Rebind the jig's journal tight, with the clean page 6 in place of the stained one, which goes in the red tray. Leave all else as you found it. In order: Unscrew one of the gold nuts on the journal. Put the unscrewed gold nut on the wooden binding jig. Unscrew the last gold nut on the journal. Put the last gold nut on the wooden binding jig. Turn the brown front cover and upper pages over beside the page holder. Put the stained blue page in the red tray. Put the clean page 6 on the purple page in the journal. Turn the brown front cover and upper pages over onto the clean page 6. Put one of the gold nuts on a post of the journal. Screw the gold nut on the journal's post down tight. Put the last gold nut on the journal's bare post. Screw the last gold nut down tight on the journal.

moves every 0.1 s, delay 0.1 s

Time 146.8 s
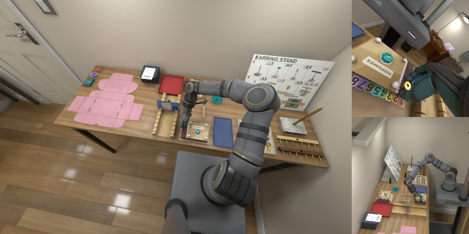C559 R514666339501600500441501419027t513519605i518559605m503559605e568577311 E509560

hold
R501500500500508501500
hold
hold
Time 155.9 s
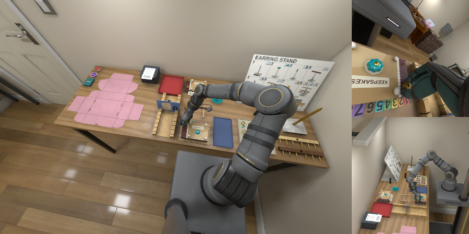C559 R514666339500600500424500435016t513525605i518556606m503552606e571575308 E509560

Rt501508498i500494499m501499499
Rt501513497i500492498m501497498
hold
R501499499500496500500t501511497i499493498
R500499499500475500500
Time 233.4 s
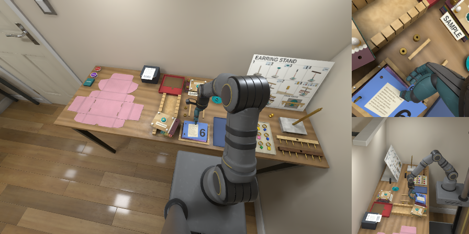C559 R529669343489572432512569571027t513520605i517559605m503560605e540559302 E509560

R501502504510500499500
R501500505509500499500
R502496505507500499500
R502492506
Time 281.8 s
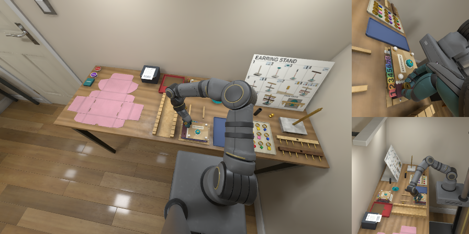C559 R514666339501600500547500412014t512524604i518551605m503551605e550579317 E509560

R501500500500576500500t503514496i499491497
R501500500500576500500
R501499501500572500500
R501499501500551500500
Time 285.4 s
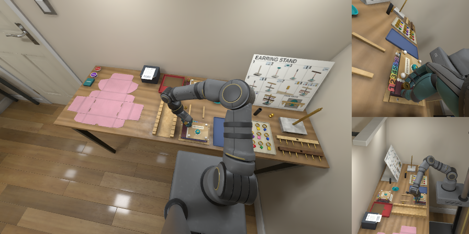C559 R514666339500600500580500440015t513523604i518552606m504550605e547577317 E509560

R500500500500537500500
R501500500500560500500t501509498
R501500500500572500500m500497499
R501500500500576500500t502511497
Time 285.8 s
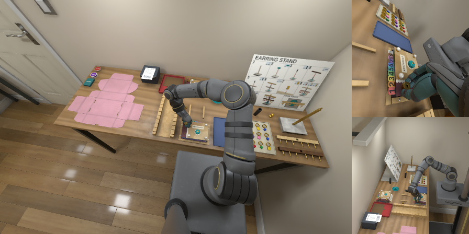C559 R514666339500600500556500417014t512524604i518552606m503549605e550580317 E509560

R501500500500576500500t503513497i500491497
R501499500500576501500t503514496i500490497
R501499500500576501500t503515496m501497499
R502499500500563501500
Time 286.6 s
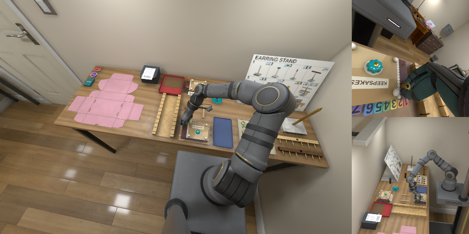C559 R514666339501600500424500435013t511524604i517551605m503549605e569573308 E509560

hold
R500500500500497500500t502507498i500494498m500498499
R500500500500491500500t499500500i500499500m500500501
R500500500500471500500t499499500i500501500m500501500
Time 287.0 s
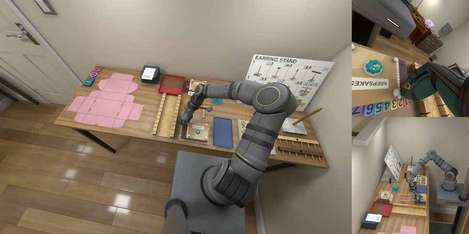C559 R514666339501600500425500434014t512524604i517552605m503549605e568573308 E509560

R501499499500449500500t499499500i500502500m500502500
R501500500500433500500t500498500i500502500m500503500
R501500500500427500500t500497500i500502500m500503500
R500500500500426500500t500495500i500505500m500508500
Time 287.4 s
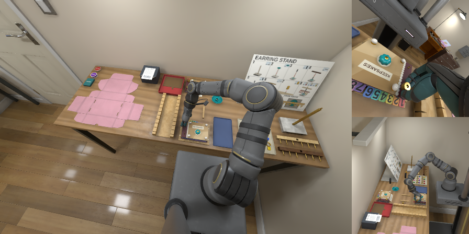C559 R514666339500600500473500404019t511522604i517554606m503552605e560579315 E509560

R500499500500426499500t501497500
R500499500500426499500t501499500m501505500
R500499500500430499500t501501500
R500499500499450500500
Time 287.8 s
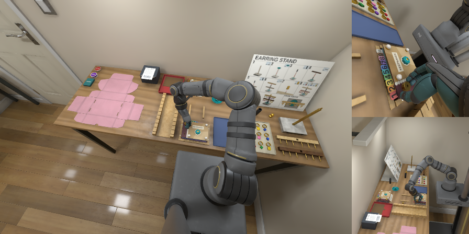C559 R514666339500600500556500417027t512519604i517559606m503559605e549579317 E509560

R500499500500473500500
hold
hold
hold
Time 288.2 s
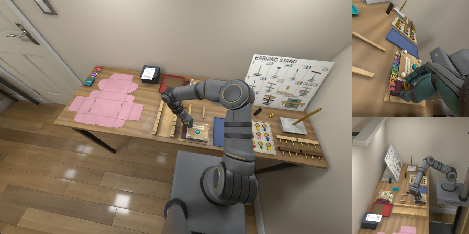C559 R514666339500600500581500441027t512519604i517559606m504559605e547578317 E509560

Rt500503500i500496500m500497500
Rt500505500i500494500m500495500
Rt500505500i500494500m500495500
Rt500505500i500494500m500495500
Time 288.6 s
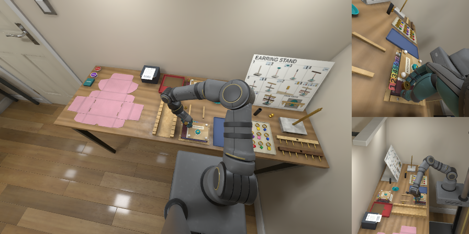C559 R514666339500600500580500441019t513523604i517555606m504555605e547578317 E509560

Rt500504500i500499499m500495500
Rt500499500m500495500
Rm500495500
Rt500504499i500495499m500499499
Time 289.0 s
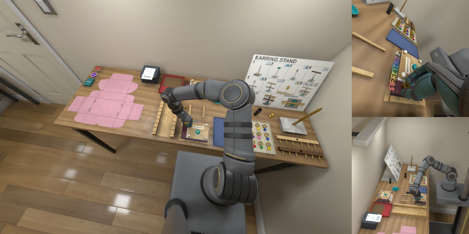C559 R514666339500600500580500441015t512524604i518554605m503551606e547578317 E509560

Rt501510497i500492498m500498498
Rt501513497i500491498m500497498
R501499500500504500500t501511497
R501499500500525500500
R501499500500549500500
R501500500500568500500e524509501
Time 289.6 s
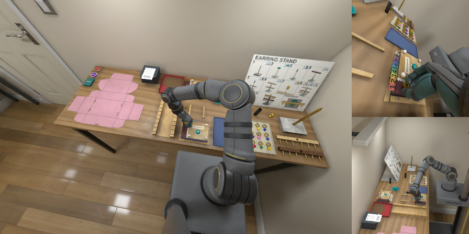C559 R514666339500600500576500435013t512526604i518553605m503550605e547578317 E509560

R501499500500575500500t503511497i499492498
R501499500500576500500t503513496i499491497
R501499500500576500500t504515496i499490497m500497499
R501499500500576501500t504515495
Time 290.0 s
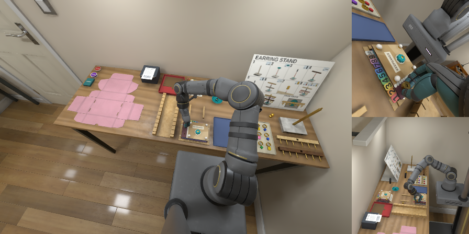C559 R514666339501600500504500400013t511525604i518553605m503550605e556580316 E509560

R501499500500572501500
R501499500500552501500
hold
R501499499500509500500
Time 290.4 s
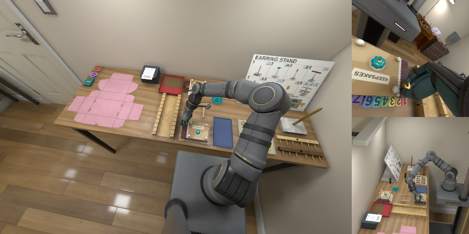C559 R514666339501600500429500429012t511526604i518553606m503550605e568574309 E509560

Ri499488496
hold
Rt503511497i499491497
R500499500500497500500t501504499i500497499m500499499
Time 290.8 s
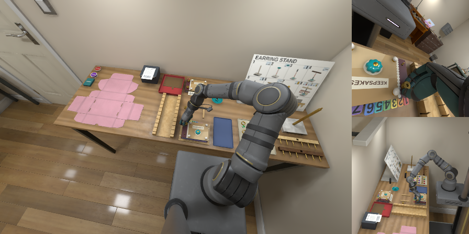C559 R514666339501600500424500435013t511526604i518553606m503550605e569573307 E509560

R500499500500491500500t500499500i500501500m500501500
R500500500500471500500t500499500i500502500m500502500
R501500499500449500500t500499500i500502500m500502500
R501500500500433500500t500498500i500502500m500503500
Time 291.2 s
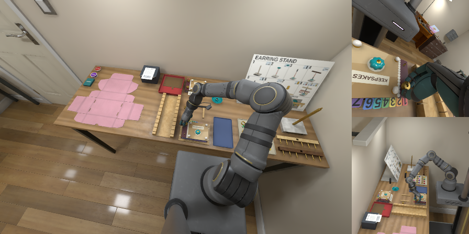C559 R514666339500600500444500417017t511524604i518555606m503552605e566576311 E509560

R500499500500427500500t500495500i500505500m500507500
R500499500500426500500t501495500m500507500
R500499500500426500500t501497500i499502500
R501500500500426499500
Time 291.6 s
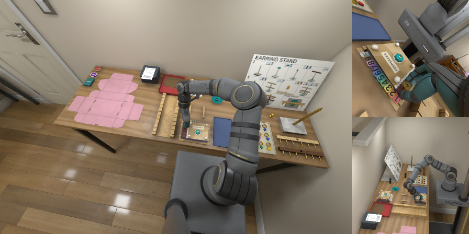C559 R514666339500600500516500401026t512520604i518560606m503558605e557580316 E509560

R500499500500429499500
R500499500500449499500
hold
hold
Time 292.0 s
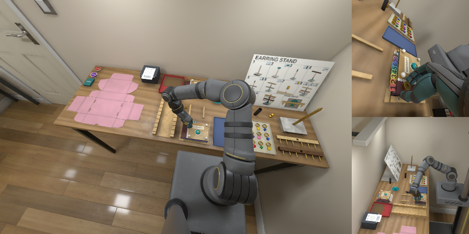C559 R514666339500600500579500438027t512519604i518559606m503559605e548578317 E509560

R501500500500499500500
Rm501500500
Rt501503500i500496500m501497500
Rt501505500i500494500m500495500
Ri500493499
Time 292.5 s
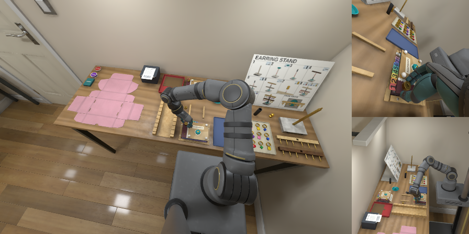C559 R514666339500600500580500441024t512520604i518557606m504558605e547578317 E509560

Rt500504500i500493499m500495500
Rt500504500i500499499m500495500
Rm500495500
Rt500499500m500497500
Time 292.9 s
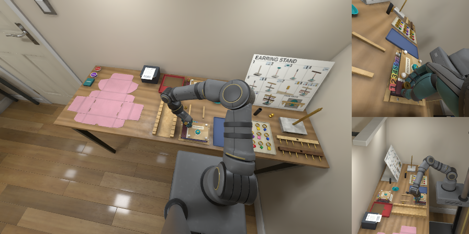C559 R514666339500600500580500440016t513524605i518554605m503552605e547578317 E509560

Rt500505499i500494499m500499499
Rt501510497i500491498m500498498
Rt501511497
R501499500500504500500i499492498m500497499
R501499500500525500500
R501500500500549500500
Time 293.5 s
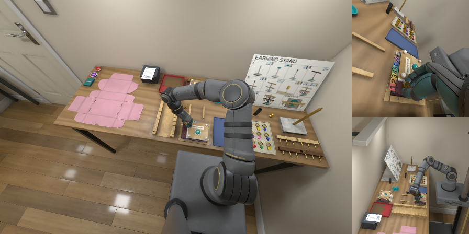C559 R514666339500600500576500435014t513526604i518553605m503552605e548578317 E509560

R501500500500568500500m501497499
R501500500500574500500e532504497
R501499500500576500500t501511497i500491498
R501499500500576500500t502512496i500491497m500496498
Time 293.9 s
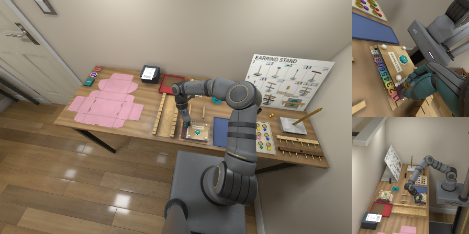C559 R514666339501600500515500401014t512525604i518553605m504552605e553580317 E509560

R500499500500576501500t502514496i499490497
R500499501500572501500i499490496
R501499501500551501500
R501499500500527500500
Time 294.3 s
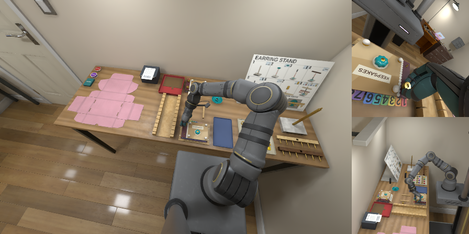C559 R514666339500600500434500425013t512525604i518552605m503551605e566576311 E509560

hold
Rt504515495
hold
hold
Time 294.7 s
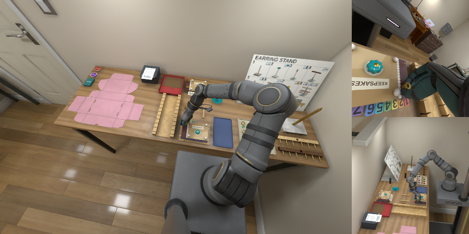C559 R514666339501600500424500435013t512526604i518552605m503551605e569573308 E509560

hold
hold
hold
R500499499
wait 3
R500499500500497500500t503511497i499492498m500497499
R500499500500491500500t501504499i500497499m500499499
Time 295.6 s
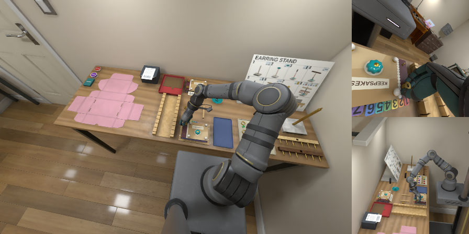C559 R514666339501600500424500435013t512526604i518552605m503551605e569573308 E509560

R500499500500471500500t500499500i500501500m500501500
R501499500500450500500t500499500i500501500m500502500
R501499500500434500500t499498500i500502500m500502500
R500499500500428500500t499498500i500502500m500503500
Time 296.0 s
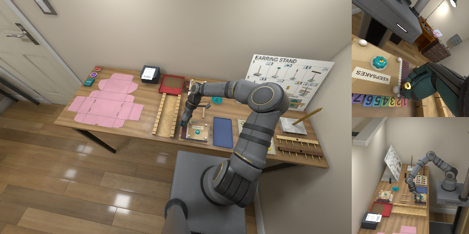C559 R514666339500600500444500417017t513524605i518554605m503552605e566576311 E509560

R500500500500426500500t499496500i500505500m500505500
R500500500500425499500t500496500m500505500
R501500500500425499500
R501499500500429499500t500499500
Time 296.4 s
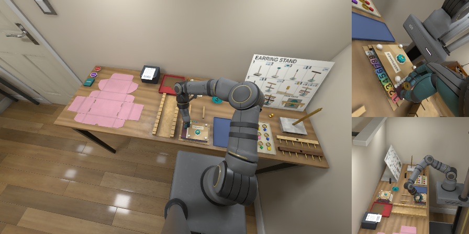C559 R514666339500600500537500407025t512520605i518559605m503558605e551580317 E509560

R501499500500450499500
R500499500500474500500i499500500
hold
R501499500500499500500
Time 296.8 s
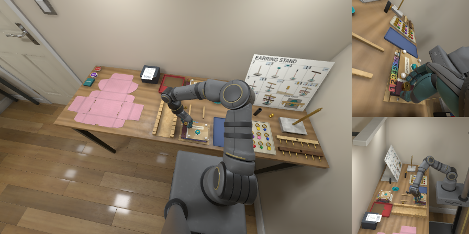C559 R514666339500600500580500440027t512519605i518559605m503559605e547578317 E509560

hold
Rt500503500i500497500m500498501
Rt500505500i500495500m500496501
Rt500505500i500494500m500496500
Rt500505500i500494500m500494500
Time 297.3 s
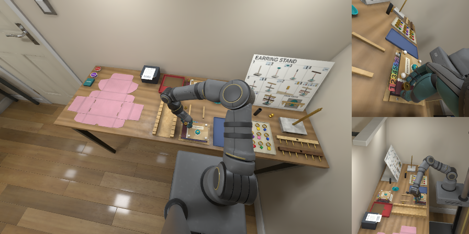C559 R514666339501600500580500440021t512522605i517556606m503556606e547578317 E509560

Rt500502500i500494500m500494500
Rt500499500i500499500
Rm500494500
Rt501506499i500495499m501499499
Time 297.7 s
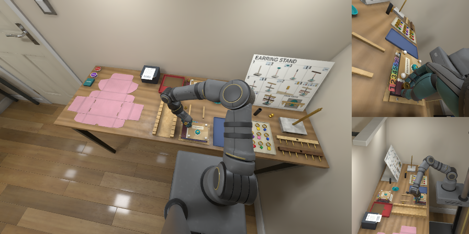C559 R514666339501600500580500440017t512522605i518553606m503550606e547578317 E509560

Rt501512497i500491497m501498498
Rt501513497i500490497m501497498
R500500500500504500500m500496498
R501500500500525500500
R501500500500549500500
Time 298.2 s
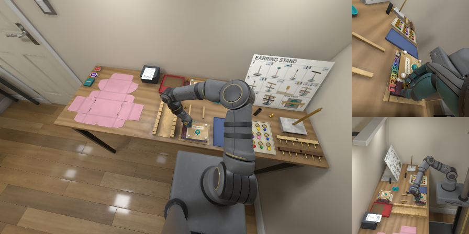C559 R514666339501600500579500438014t513524605i518552606m504551605e548578317 E509560

R501500501500568500500
R501500501500574500500e532505496
R501500500500576500500t503513496i499490497m500496498
R501500500500576501500t504515495i499489496m500495498
